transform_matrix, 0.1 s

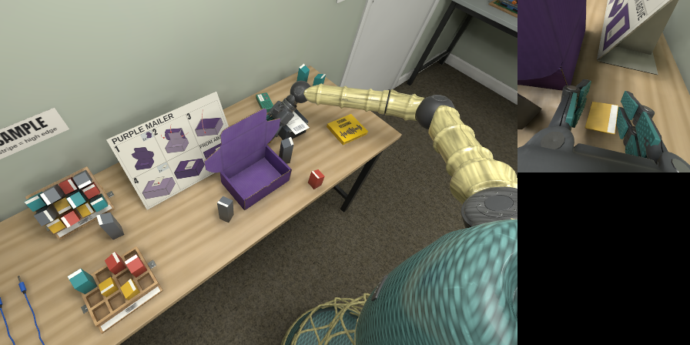R 810 -428 62, 28 65 -71, 92 -40 0, 54. Base. Camera 332 303 1053, 31 -47 -83, -80 -60 4
matrix: 0.278 0.918 0.282 0.810 0.649 -0.396 0.650 -0.428 0.708 0.002 -0.706 0.062; gripper: 0.054
base: 0.000 0.000 0.000

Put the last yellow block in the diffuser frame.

matrix: 0.278 0.918 0.284 0.809 0.649 -0.398 0.649 -0.428 0.708 0.004 -0.706 0.058
